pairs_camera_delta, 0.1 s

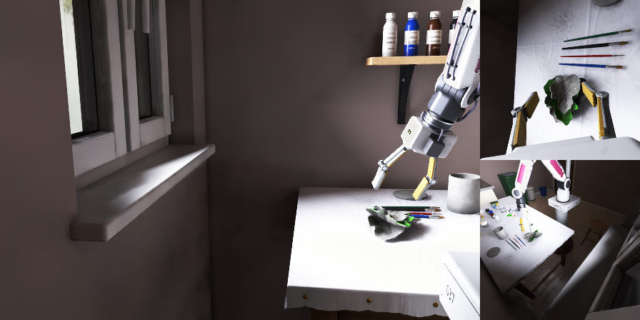R 388 70 1125, -30 82 48, 95 25 17, 101. Camera 385, -2 -98 -19

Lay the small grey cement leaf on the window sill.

position x=+1 y=+24 z=+18 rotation rx=+0.2 ry=-0.1 rz=+0.0
